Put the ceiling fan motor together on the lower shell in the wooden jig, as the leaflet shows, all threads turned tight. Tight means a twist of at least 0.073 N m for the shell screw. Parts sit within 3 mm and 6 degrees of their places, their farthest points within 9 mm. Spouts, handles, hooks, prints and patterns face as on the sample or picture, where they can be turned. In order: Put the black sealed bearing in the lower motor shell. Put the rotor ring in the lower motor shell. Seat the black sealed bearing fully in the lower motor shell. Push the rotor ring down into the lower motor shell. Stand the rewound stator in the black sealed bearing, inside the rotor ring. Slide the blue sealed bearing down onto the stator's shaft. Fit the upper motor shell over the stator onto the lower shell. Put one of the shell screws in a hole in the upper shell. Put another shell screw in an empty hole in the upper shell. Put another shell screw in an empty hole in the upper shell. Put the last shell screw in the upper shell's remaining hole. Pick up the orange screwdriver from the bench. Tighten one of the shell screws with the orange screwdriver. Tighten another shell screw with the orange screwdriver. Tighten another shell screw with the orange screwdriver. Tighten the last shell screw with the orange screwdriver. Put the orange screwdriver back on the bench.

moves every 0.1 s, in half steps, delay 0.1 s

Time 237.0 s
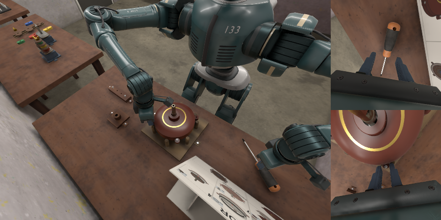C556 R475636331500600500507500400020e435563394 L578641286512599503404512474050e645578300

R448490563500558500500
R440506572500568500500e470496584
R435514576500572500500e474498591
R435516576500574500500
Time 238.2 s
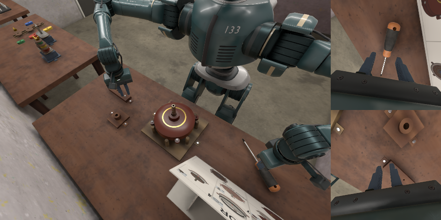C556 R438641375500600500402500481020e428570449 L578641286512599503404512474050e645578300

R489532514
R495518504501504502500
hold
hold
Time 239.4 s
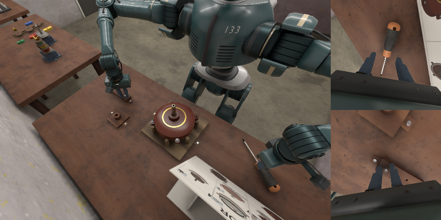C556 R436652378500600500400500491020e428573448 L578641286512599503404512474050e645578300

R500500500500500500480
hold
hold
hold
hold
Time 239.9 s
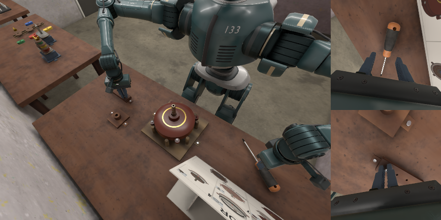C556 R436652378500600500400500491008e428573448 L578641286512599503404512474050e645578300

hold
R503490500500498500500
R506472498
R526458491500488500500
R559458483500472500500
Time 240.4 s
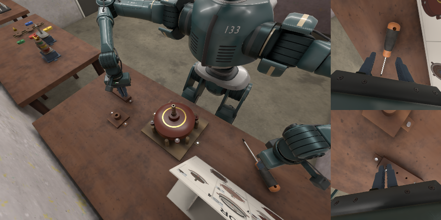C556 R438647377500600500401500487007e428572449 L578641286512599503404512474050e645578300

R588462475500460500500e493474459
R601466472502456499500e492470439
R606466468500454497500e493466431
R607468470500454497500e498466419
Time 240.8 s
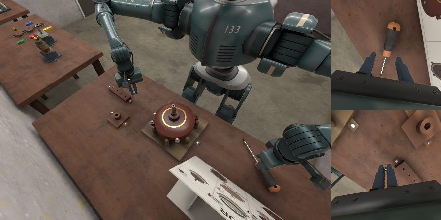C556 R458640372500600500409500458007e427567437 L578641286512599503404513474050e645578300

R605468471499454498500
R605470471500454500500
R605468471500454500500
R607468470499452498500e526464396
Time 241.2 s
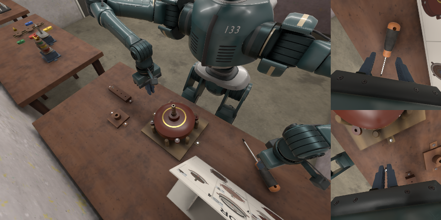C556 R479633366499600500428499430007e428559417 L578641286512599503404513474050e645578300

R605468471500454497500e536466396
R605468471502454499500e545470394
R606470465500452500500e555474393
R602476458499450498500e563480400
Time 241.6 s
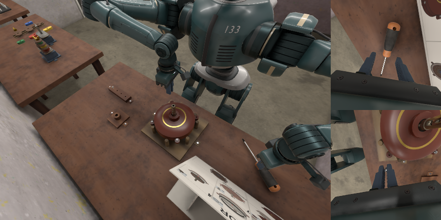C556 R501626360499600500456500410007e438553394 L578641286512599503404513474050e645578300

R591486444499450498500e565494406
R580500427499450498500e568510409
R566514416500452500500e565520419
R555524409500454500500
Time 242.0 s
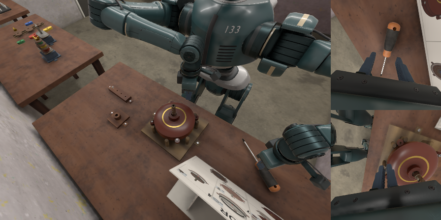C556 R518626346500600501491501400007e452553375 L578641286512599503404513474050e645578300

R539530424499464498500
R521538452499478498500
R507534477497490500500
hold
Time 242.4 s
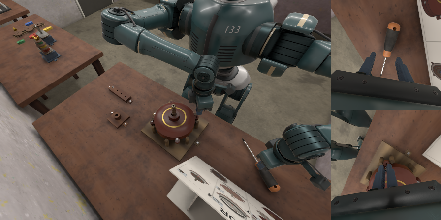C556 R524632335500600500509500400007e459560367 L578641286512599503404513474050e645578300

hold
R498500501500500500500
hold
R498504501
R498510504
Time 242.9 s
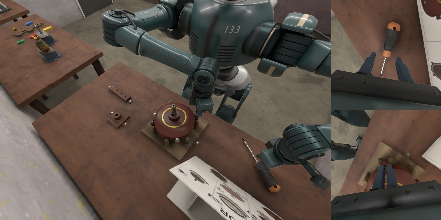C556 R524633335500600500510500400007e459560367 L578641286512599503404512474050e645578300

R499514506
R500512503
R500508500
R500506500
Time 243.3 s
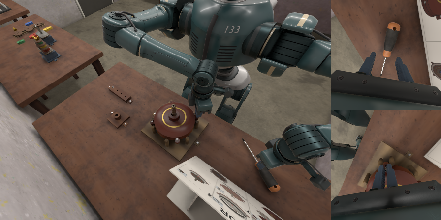C556 R524635335500600500509500400007e459561367 L578641286512599503404512474050e645578300

hold
R500502500
R500502500
hold
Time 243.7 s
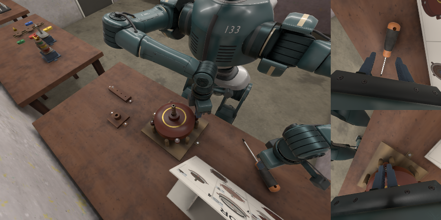C556 R524636335500600500510500400007e459561367 L578641286512599503404512474050e645578300

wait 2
R501502502
R501506502
R501508502
R500508500
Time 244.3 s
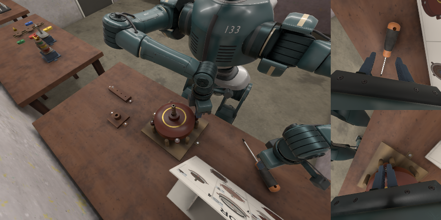C556 R524637336500600500510500400007e459562367 L578641286512599503404512474050e645578300

R500508500
R500508500
R500506500
R500504500
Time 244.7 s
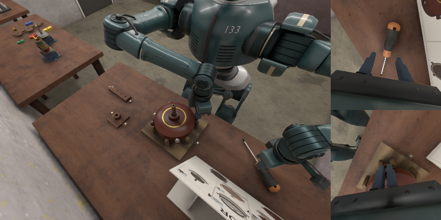C556 R524638336500600500509500400007e459563366 L578641286512599503404512474050e645578300

R500504500
hold
hold
R500504500500500500513
hold
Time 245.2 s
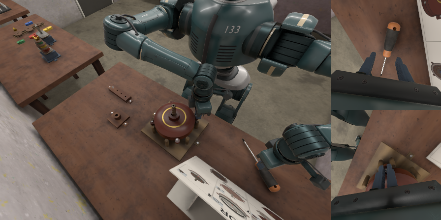C556 R524638336500600500509500400013e459563366 L578641286512599503404512474050e645578300

hold
hold
R500488500
R500470503
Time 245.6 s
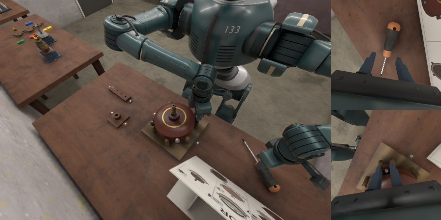C556 R524638336500600500510500400020e459563366 L578641286512599503404512474050e645578300

R490450516500508500500
R478438539500518500500
R465432559500526500500
R457434574502532499500
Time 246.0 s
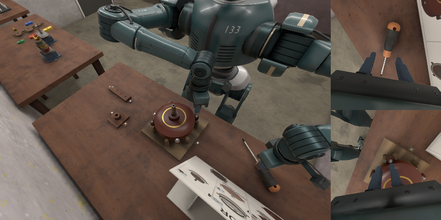C556 R519625345500600499496499400020e454555373 L578641286512599503404512474050e645578300

R451444579502536499500e448458578
R442454578502538499500e447464587
R432468571501540502500
R421484564501538502500
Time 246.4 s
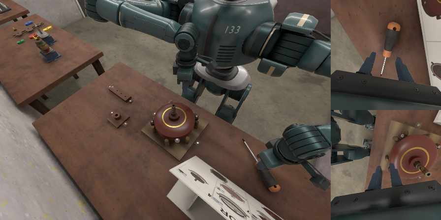C556 R508617358500600499472499404020e442548391 L578641286512599503404512474050e645577300

R412502556502538499500
R403516548502538499500
R399526541501538502500
R398530539501536502500e468538616
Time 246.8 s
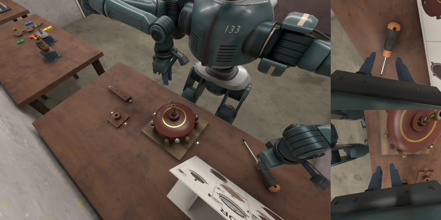C556 R489619369500600499447500415020e430554415 L578641286512599503404512474050e645577300

R398530539501536502500
R396530540501536502500
R399530538501536502500
R399530538501536502500
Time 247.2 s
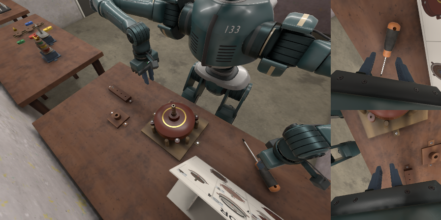C556 R468625377500600500427500432020e427564439 L578641286512599503404512474050e645578300

R397532538500536500500
R398532539500536500500
R398530539501536502500
R399530538501536502500
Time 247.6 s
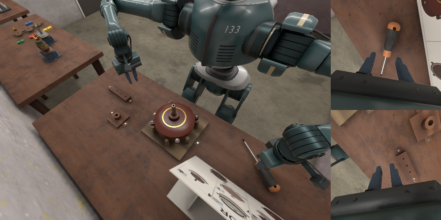C556 R445632386501600500410501456020e431573458 L578641286512599503404512474050e645578300

R398530536500536503500
R399530538500534503500
R399530538501534502500
R404534537501534502500
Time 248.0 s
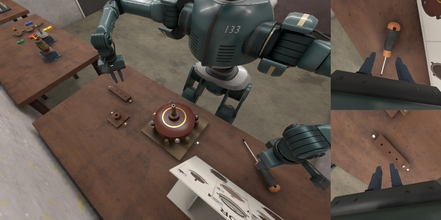C556 R426638393501600500403501477020e435577467 L578641286512599503404512474050e645578300

R425536528501528502500
R457540517498516501500
R484532505498506501500
R496518501
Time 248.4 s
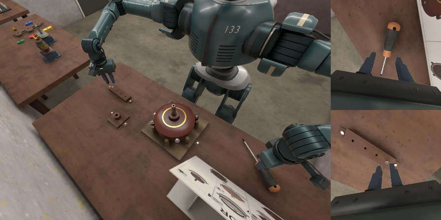C556 R416646397500600500400500491020e436579468 L578641286512599503404512474050e645578300

hold
hold
hold
R500512500
R498524501
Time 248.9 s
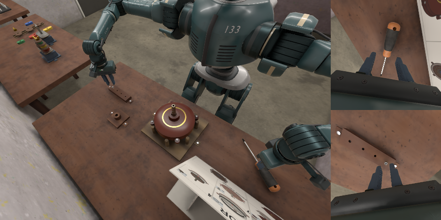C556 R416647397500600500400500490020e436579468 L578641286512599503404512474050e645578300

R498530501
R498526501
R500516500
hold
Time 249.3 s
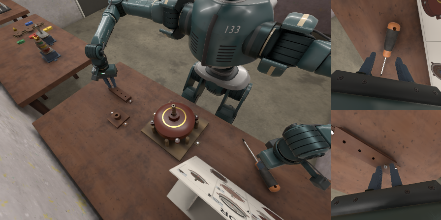C556 R415652397500600500400500490020e435579467 L578641286512599503404512474050e645578300

hold
R500500500500500500480
hold
hold
hold
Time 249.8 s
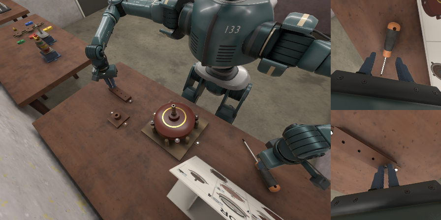C556 R415652397500600500400500490008e435579467 L578641286512599503404512474050e645578300

R500496500
R503480497
R511464494
R539458481
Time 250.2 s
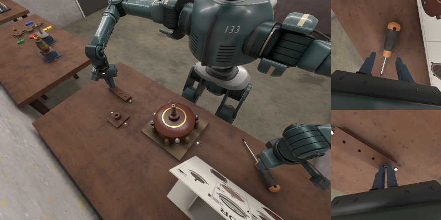C556 R416648396500600500400500490008e435579467 L578641286512599503404512474050e645578300

R569460467e493484485 Le500502500
R587462458
R593462453
R597468455
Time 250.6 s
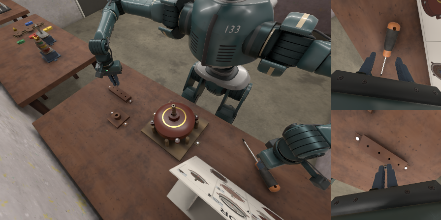C556 R432640388499600500400499490008e433576463 L578641286512599503404512474050e645578300

R597470455
R596472453e477470434
R597474452e478462422
R600478452e482460409
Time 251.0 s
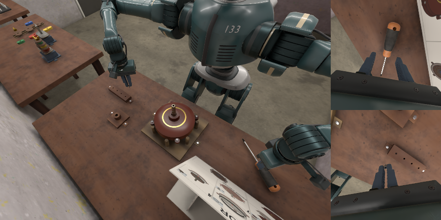C556 R452634379500600500400500490008e428570449 L578641286512599503404512474050e645578300

R600482452e488464396
R599484450e494466389
R602488451e502464382
R602492451
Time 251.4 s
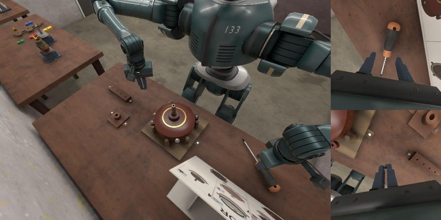C556 R470631370500600500400500490008e427562426 L578641286512599503404512474050e645578300

R600494452
R599496453
R590498458
R563512470e532492422
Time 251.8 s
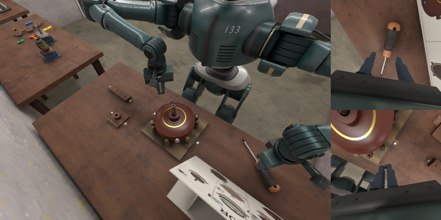C556 R491630361500600500400500490008e433558401 L578641286512599503404512474050e645578300

R535526482
R512522493
hold
hold
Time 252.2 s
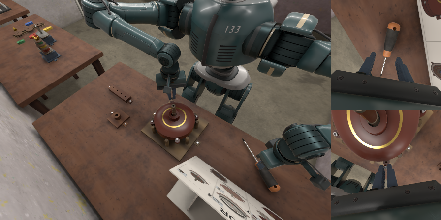C556 R498634357500600500400500490008e436559394 L578641286512599503404512474050e645578300

hold
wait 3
R498500501
hold
hold
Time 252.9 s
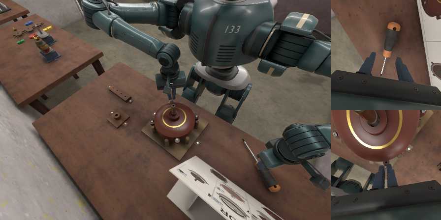C556 R498634358500600500400500490008e436559395 L578641286512599503404512474050e645578300

hold
R499506498
R497510497
R499512498
R500508500
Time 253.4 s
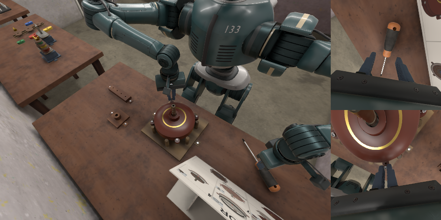C556 R497635357500600500400500490008e436560394 L578641286512599503404512474050e645578300

R500506500
R500506500
hold
hold
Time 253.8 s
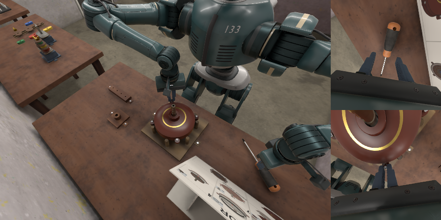C556 R497636357500600500400500490008e436560394 L578641286512599503404512474050e645578300

R500500500
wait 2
R498504501
R498506501
R500508500
R500508500
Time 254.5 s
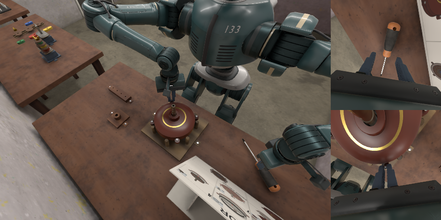C556 R497637358500600500400500490008e435561394 L578641286512599503404512474050e645578300

R500506500
R500506500
R500506500
R500506500
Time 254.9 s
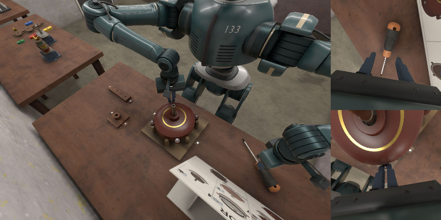C556 R497639357500600500400500490008e435562394 L578641286512599503404512474050e645578300

hold
hold
R500504500500500500512
hold
hold
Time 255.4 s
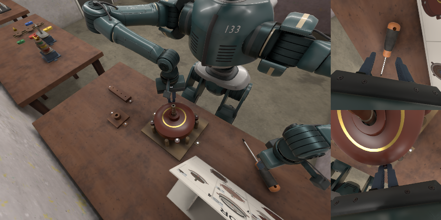C556 R497639357500600500400500490018e435562394 L578641286512599503404512474050e645578300

hold
R497490500
R496472501500502500500
R477458500500514500500
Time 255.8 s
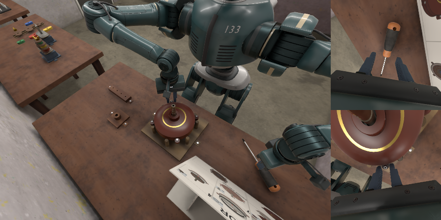C556 R497637357500600500400500491020e435561395 L578641286512599503404512474050e645578300

R447454502500530500500
R417460503500546500500
R400470504500556500500
R394476503500558500500
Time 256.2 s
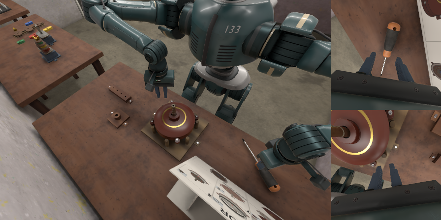C556 R482629358501600500402501520020e430559410 L578641286512599503404512474050e645578300

R397480504501556502500e487500575
R410484504501550502500e492498560
R433488503501538502500
R457492501500524500500
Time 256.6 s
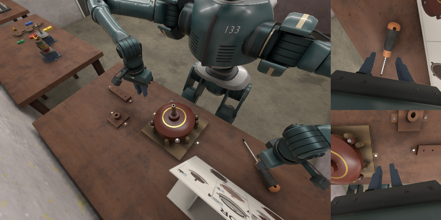C556 R464625359500600500415500553020e428559423 L578641286512599503404512474050e645578300

hold
hold
hold
hold
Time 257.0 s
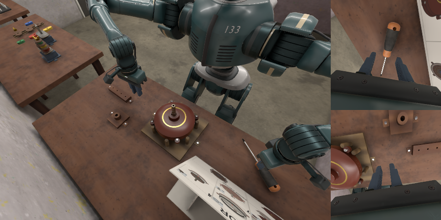C556 R461625359500600500417500556020e428559425 L578641286512599503404512474050e645578300

hold
hold
R502500499
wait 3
L502516493
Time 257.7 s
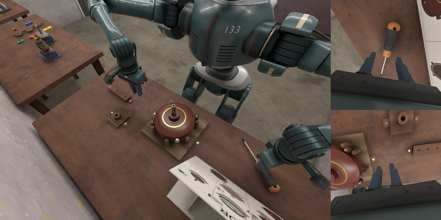C556 R462625358500600500417500556020e428559424 L578641286512599503404512474050e645578300

L506534485
L506546485
L502548490
L502544496
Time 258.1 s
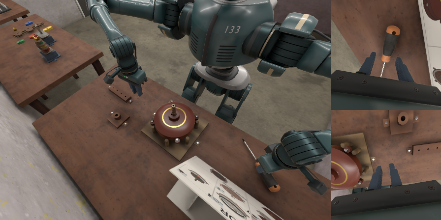C556 R462625358500600500417500556020e428559424 L579648283512599503404513474050e644579299

L502534499
L500520500
hold
hold
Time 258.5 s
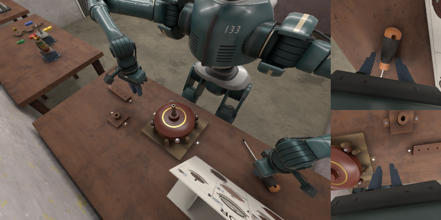C556 R462625358500600500417500556020e428559424 L579655283512599503404513474050e643579298

hold
R500500500500500500532 L500500500500498500460
L500500500500498500460
L500500500500500500460
L500500500500500500462
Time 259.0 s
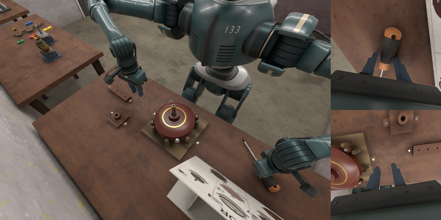C556 R462625358500600500417500556038e428559424 L579655283512599503404513474033e643579298

hold
hold
R503494497498494501500 L500488500
R509486492495482504500 L500468500
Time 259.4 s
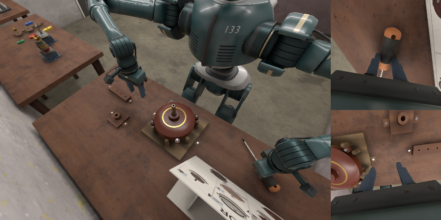C556 R462625358500600500417500556052e428559424 L579654283512599503404513474029e643579298

R519472482494464508500 L491444502497510505500
R527460473490446510500 L477422506493524511500
R533452468486434511500 L460420512490540519500
R535448467484428513500e512474483 L444432517486554527500
